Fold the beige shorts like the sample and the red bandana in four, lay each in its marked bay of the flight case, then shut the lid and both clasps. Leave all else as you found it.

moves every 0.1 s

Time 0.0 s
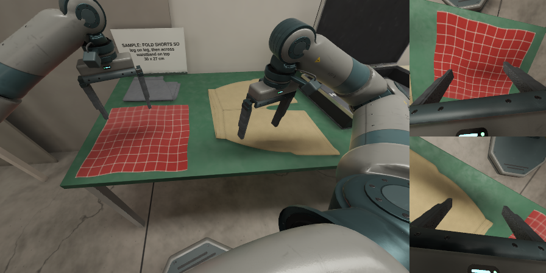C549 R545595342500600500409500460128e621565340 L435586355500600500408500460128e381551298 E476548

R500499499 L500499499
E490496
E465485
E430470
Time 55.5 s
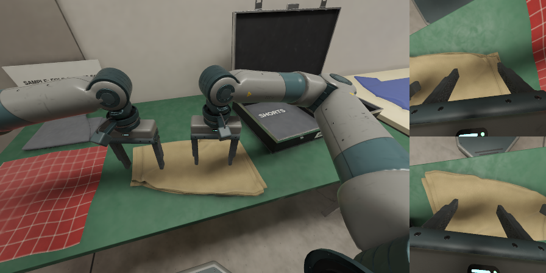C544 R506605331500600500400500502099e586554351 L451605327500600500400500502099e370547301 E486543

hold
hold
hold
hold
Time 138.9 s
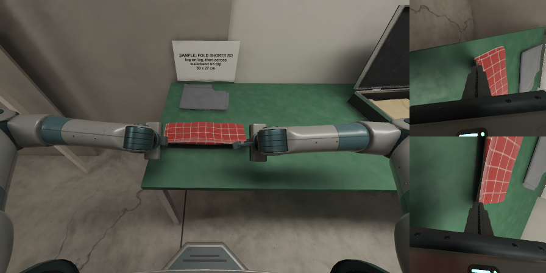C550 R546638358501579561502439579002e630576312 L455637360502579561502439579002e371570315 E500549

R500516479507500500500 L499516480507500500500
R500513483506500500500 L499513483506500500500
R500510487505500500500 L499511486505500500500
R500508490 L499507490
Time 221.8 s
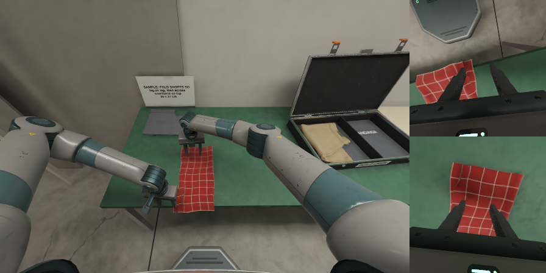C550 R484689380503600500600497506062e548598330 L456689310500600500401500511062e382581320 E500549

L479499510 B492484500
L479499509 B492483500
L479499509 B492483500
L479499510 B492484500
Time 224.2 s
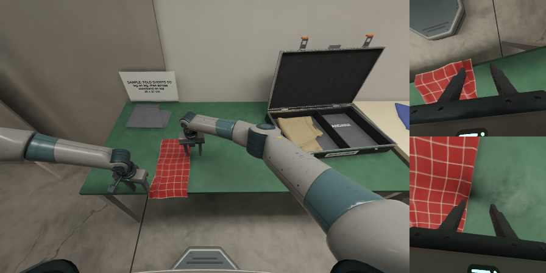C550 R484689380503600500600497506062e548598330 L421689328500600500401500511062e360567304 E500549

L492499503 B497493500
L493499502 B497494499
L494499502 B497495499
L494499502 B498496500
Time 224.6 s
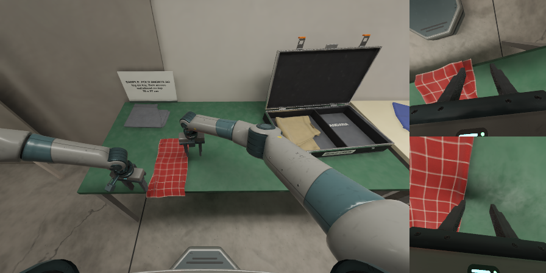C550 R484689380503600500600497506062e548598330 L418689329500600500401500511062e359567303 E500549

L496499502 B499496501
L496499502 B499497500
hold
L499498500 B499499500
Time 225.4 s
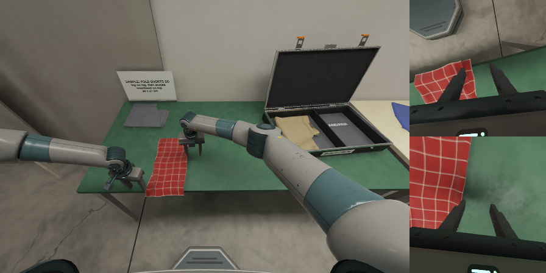C550 R484689380503600500600497506062e548598330 L417689330500600500401500511062e359566303 E500549

R501498497500499500500 L501499499500501500500
R500497495501497500500 L502498499501503501500e499505498
R500495492502494500500 L502497498501505501500e498507496
R500494489502491501503 L503495497502508502503
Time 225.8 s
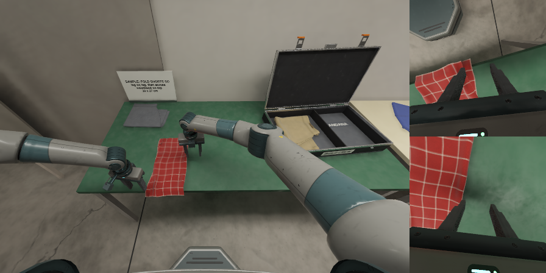C550 R484689379503600501600497509062e549598330 L417689330500600500401500514062e358567302 E500549

R499491484503488501500 L504494497503511503500e498510495
R498490480504484501500 L505494497504515503500e498509495
R496489476505481501500 L506494497505518504500e499510496
R495489472505478501500 L506494497505521504504e502504501
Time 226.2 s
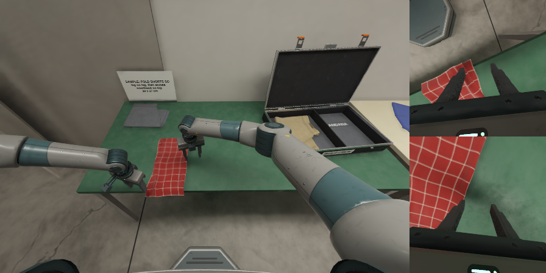C550 R483686373502600506597497524065e555597331 L418688329497600504404496528065e357569300 E500549

R494490470505476501500 L506494497505522505500e503503503
R494491469505475501503 L507495497506523505500e503503503
R494493469506475500500 L508496497506523506500e503506503
R493495469507476500500 L508497497507523506500
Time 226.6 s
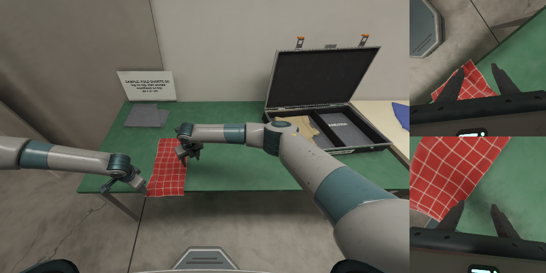C550 R481683363498599513586495551068e561596331 L420686329493599512416488553069e358570301 E500549

R492498470508476498500 L508498497508523506500e502511499
R491499470509477497500 L508500498509522506503e500516495
R491501470510477495500 L508501498510522505500e500516494
R490501470511477495503 L508502499511521506500e502514498
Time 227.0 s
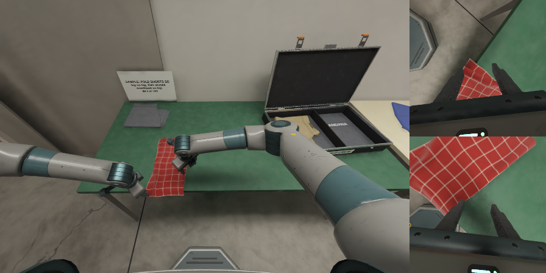C550 R478683354497597523569485571068e562596332 L422686328491597524432477570072e358575300 E500549

R490502470511477495500 L509502499511521506500e503512500
R490503471512478495500 L510503499511521506500e502515497
R490504471511478494500 L510505499510522506500e501516495
R489505470511478494500 L509506499510522506503e500519491
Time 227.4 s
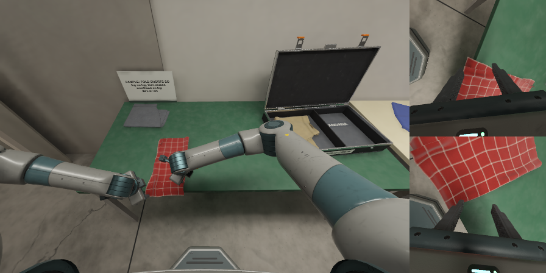C550 R474685345496594534549472583071e558596332 L425688328492593536452464580073e359579299 E500549

R488505471512478494500 L509507499511522506500
R489506472512478494504 L510508498511522505500e499520488
R490510473513479493500 L511509498511521505500e497522485
R491513474513480492500 L511510498510521505500e497522483
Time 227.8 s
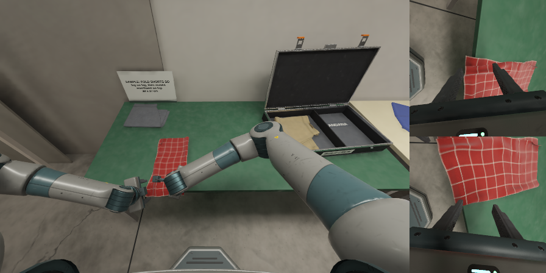C550 R471687337493589546526457587075e552597331 L428691328497588548474453584075e359586296 E500549

R492516476513482492500 L510510499510520505500e498519486
R492517478512483493500 L508510499509518505500e499514490
R494517482510486494500 L508509499508515504500e500512492
R495515485508489496500 L507507499506512503500e499510492
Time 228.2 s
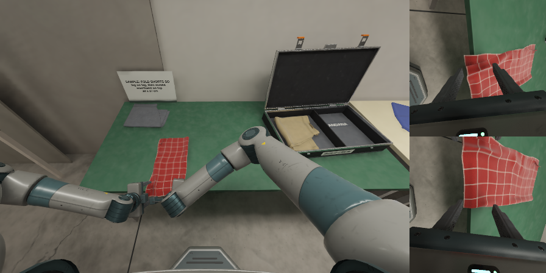C550 R468693331491583555507445583075e543601328 L430694328503583556493444583075e358591292 E500549

R497511489506492497500 L506505498504509502500e499508493
R498507492504495498500 L504503499503506502500
hold
hold
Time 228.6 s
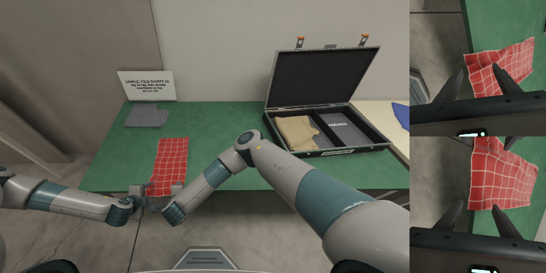C550 R467695328490581558501442581075e540603327 L431695328505581558500442581075e358593290 E500549

hold
hold
R501505501 L502505498
R500511503 L503511498
R500517503 L503517498
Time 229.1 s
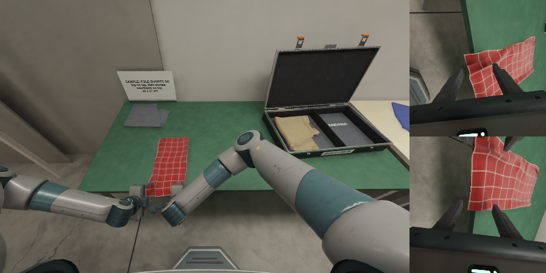C550 R467697329490581558501441581075e540603326 L432697328505581559500441581075e359594290 E500549

R500519502499500500495 L503519499500500500495
R501518501 L502518500
R501516501499499500495 L502516501500500500495
R501512501498499500500 L500513501
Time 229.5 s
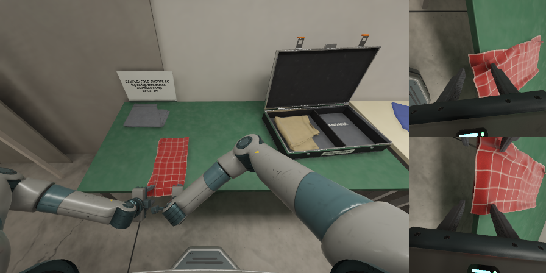C550 R467703330490581558500442582065e540606324 L432703328505581559500441581065e361598290 E500549

R501509501498500500495 L500509502500500500495
R501505502498500500500 L500505502
R501503502499500500493 L501502502500500500493
R501500503 L501500503
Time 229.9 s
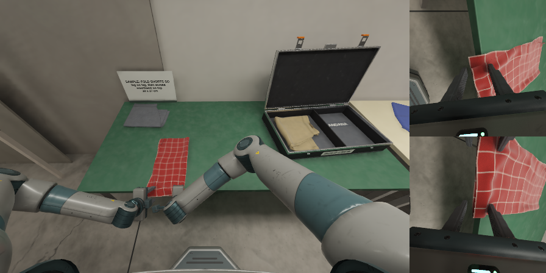C550 R467705331490582556500443582053e540607324 L432705329505581559500441581053e362599291 E500549

R501500503499500500493 L501500502500500500493
R501499504 L501499503
R501500503499500500494 L501499503499501500493
R501499503 L501499503
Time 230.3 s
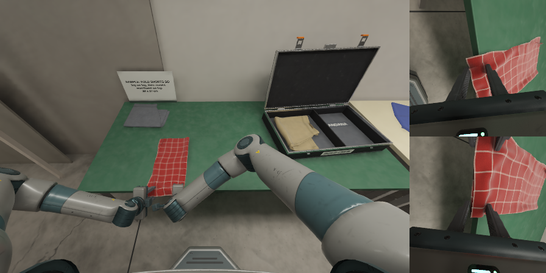C549 R467704332490582557500443582042e540606325 L432704331505580560500440580041e361599291 E500549

R501500503499500500491 L501499502498500500490e501495505
R501499503 L501499503499500500490e502495506
R501501502 L501500502
R501501502499500501503 L501501501499500500503
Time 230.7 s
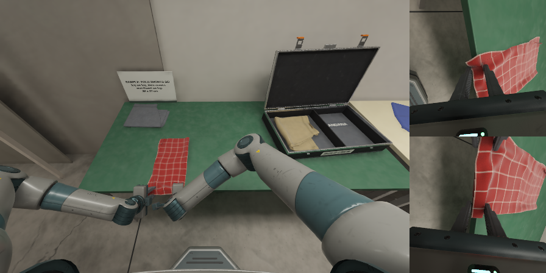C549 R467704333490582556500443582033e540606325 L432704332505580560500440580031e362598292 E500549

hold
hold
R502500500499500500500
hold
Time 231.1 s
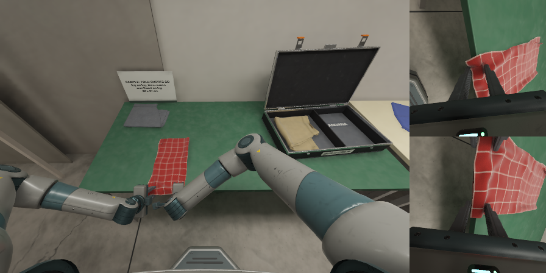C549 R467704333489582556500443582036e541606325 L432704332505580559500441581034e362598292 E500549

hold
hold
hold
R501500500497500500495 L500499500495500500494
R501500500493500500492 L500499501491500500500
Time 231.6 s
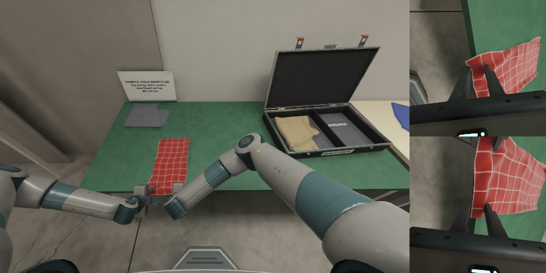C549 R467704333490582556500444583036e541605325 L432704332505581559500441581034e362597293 E500549

R501500499487500500500 L500499500485500500496
R502500499482500500500 L500499500481500500495
R502499499478500500500 L500499500478500500500e504472523
R501499500476500500497 L500499499476500500497e505473522
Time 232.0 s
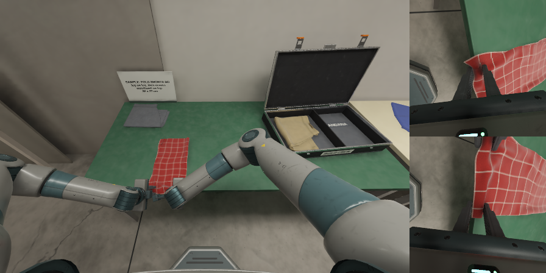C549 R467703334490589545500454589029e544601329 L432703333505588547500453588024e362590298 E500549

R501498500475501500500 L500499499475500500500
R501498500475501501495e510482510 L500499499475500500497e510475524
R501498501476500501500 L500498500476500500500
R501498500479500501500 L501498499478499499500e513483521
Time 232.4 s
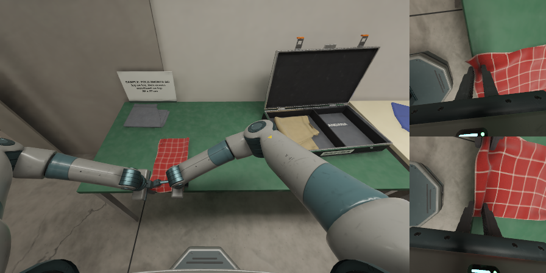C549 R467702334490598519500481598022e547595332 L432702333505598521501479598019e364583305 E500549

R501499500485500501500 L501499500484499499500
hold
L501500499496500500500
hold
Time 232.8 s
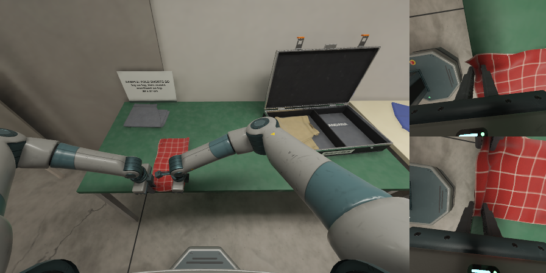C550 R467701334490599506500494600021e548594332 L432702333505600507500493600019e367579308 E500549

R501500499499500500500
hold
hold
hold
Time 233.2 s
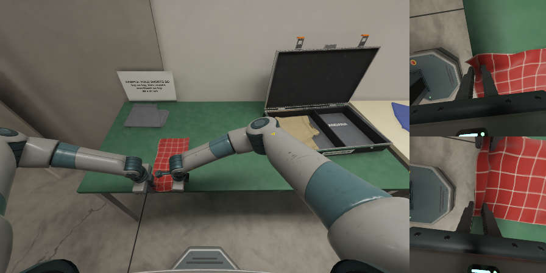C550 R467701334490599505500495600021e548594332 L432702333505600507500493600019e367579308 E500549

R501500501498500500493 L501500500497500500495
R501500502496500500490 L501500501494500500491
R501500504495500500500 L501500502493500500500
R501500504496500500490 L501500502495500500497
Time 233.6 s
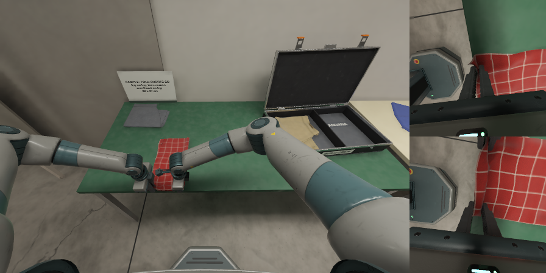C550 R467701335490599502500498600021e548594332 L432702334505600503500497600009e368578310 E500549

L501500502497500500500
R501499501499500500494 L500499500
R501499500500500500494
R501498500500500500495 L501498499
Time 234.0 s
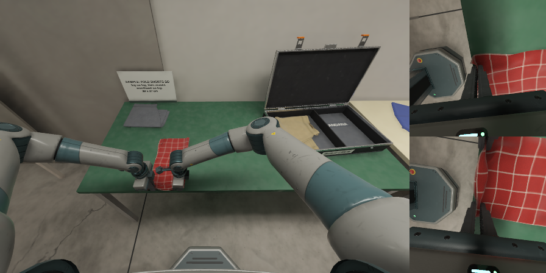C550 R467701335490599500500500600011e548594332 L432701334505600500500500600004e369578311 E500549

R501497500500500500495 L501497499
R501497499500500501495
L501497499500500500495
L501498499
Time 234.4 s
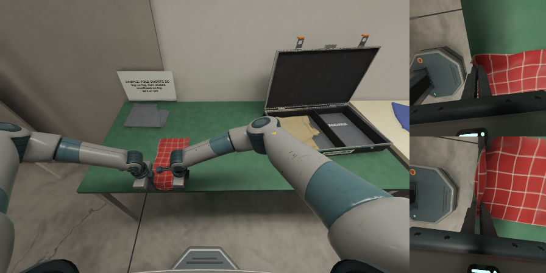C550 R467701335489599500500500600010e549593332 L432701334505600500500500600003e369577311 E500549

R501499499500500500500
hold
hold
hold
hold
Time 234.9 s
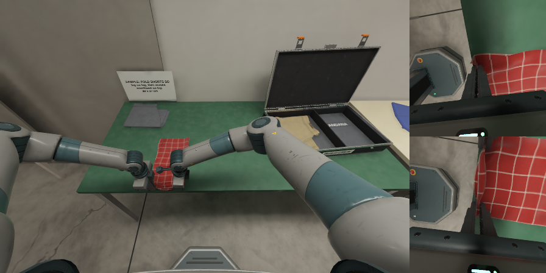C550 R467701335490599500500500600010e549593332 L432701334505600500500500600003e369577311 E500549

hold
hold
hold
L502499499
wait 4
R501497499 L501498499
R501495499 L501496499
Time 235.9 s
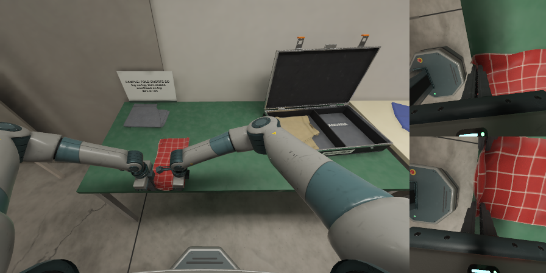C550 R467701335490599500500500600010e549593332 L432701334505600500500500600003e369577311 E500549

R501491499 L500491499
R501486499 L500486500
R501480500 L500480501
R501476501 L501475502
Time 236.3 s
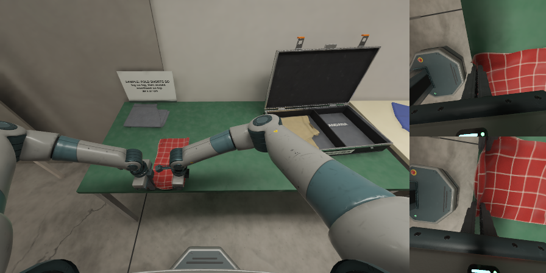C550 R467698335489599500500500600010e550591333 L432698334505600500500500600003e368575310 E500549

R501470503 L501470504
R501466505 L501465507
R501459508 L501459510
R501457510 L501456512
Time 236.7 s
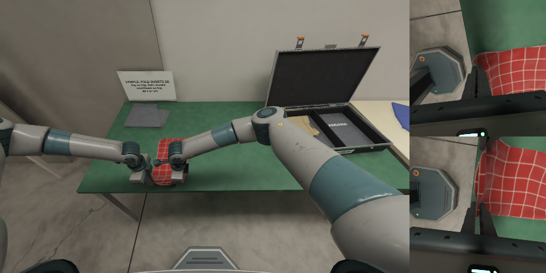C550 R467687337489599500500500600010e551585336 L432687336505600500500500600003e366569310 E500549

R501460510 L501461511
R501468508 L501469509e498479502
R501480504 L501481505
L501489502
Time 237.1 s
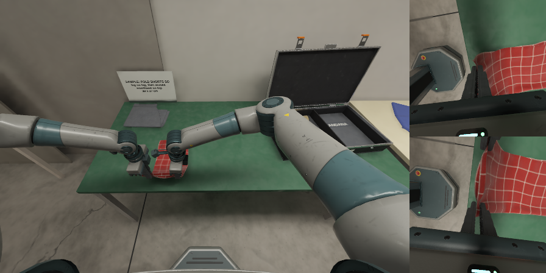C550 R467676340489599500500500600010e553578338 L432677340505600500500500600003e364562310 E500549

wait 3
L501499499
hold
R501498499 L501498500
R501495500 L501495501
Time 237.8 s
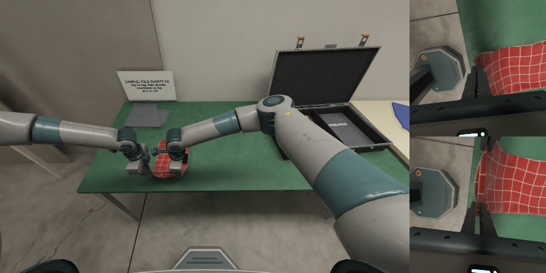C550 R467675340490599500500500600010e553577338 L432676340505600500500500600003e365561310 E500549

R501491502e498491502 L501491502
R501486504e500490502 L501486503
R501481506e500487503 L501481505
R501475507 L501476507
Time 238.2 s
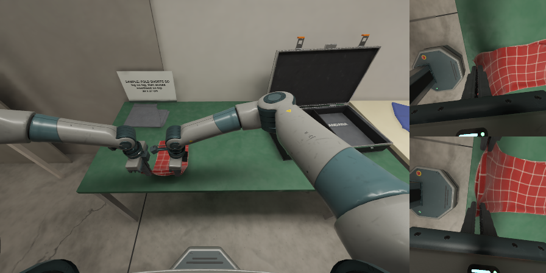C550 R467673341490599500500500600010e553574338 L432673341505600500500500600003e364559310 E500549

R501470509 L500470509
R502465511 L501464510
R501459512 L501458512
R501454512 L501453513
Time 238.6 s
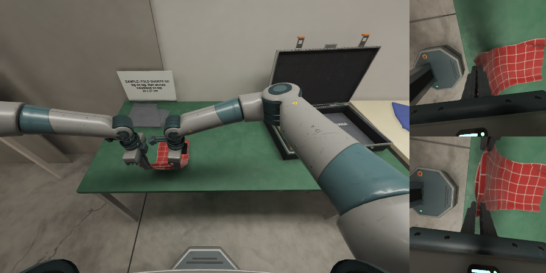C550 R467662345489599500500500600010e555567340 L432662345505600500500500600003e363554309 E500549

R501449512 L501449513e500473499
R501446512 L501447512e499470498
R502444511 L502445511
R502442511 L503443510
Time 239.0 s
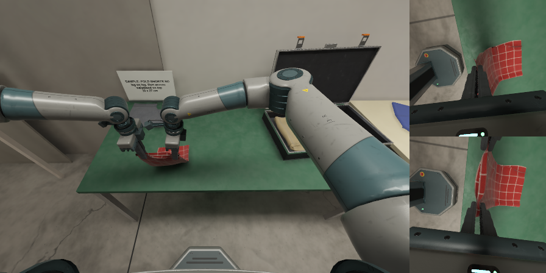C550 R467646349489599500500500600010e556557341 L432646349505600500500500600003e362545308 E500549

R504441510 L504441510
R506440510 L505440510
R508440509 L507440509e507471501
R509442508 L509442507e509471502
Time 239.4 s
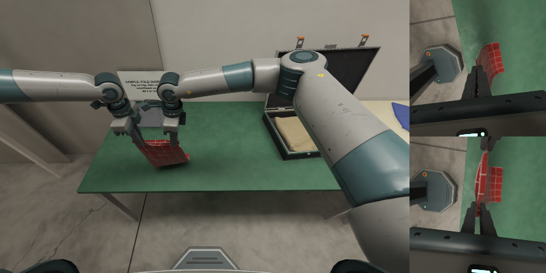C550 R468627353489599500500500600010e559547341 L433628353505600500500500600003e362536307 E500549

R511447505 L511446505e509473502
R513452503 L513451503e509477503
R518458500 L518457500e512479506
R524462498 L525462498
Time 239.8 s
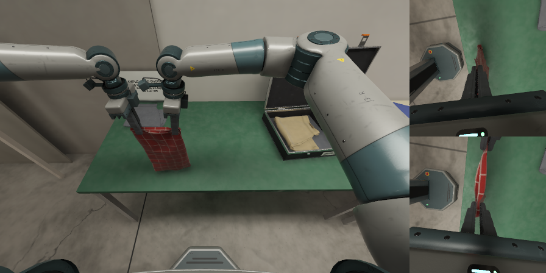C550 R471613355489599500500500600010e563537340 L436613354505600500500500600003e365528307 E500549

R534466495 L535465496
R543467494 L543467494
R551469492 L551469492e534479522
R557472491e551483488 L556471492e539478523
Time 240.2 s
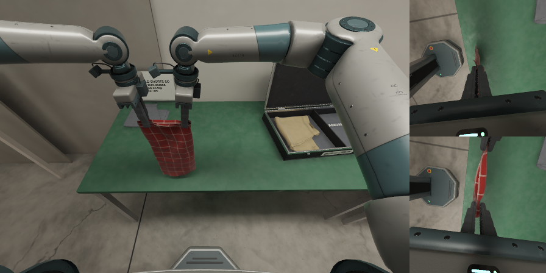C550 R483601353489599501500499600010e575531338 L449601353505600500500500600003e372521312 E500549

R560475490 L560474491e543478524
R561477490 L561477490e546480524
R560481489 L560481490e547483524
R558484490 L558484490e547485522
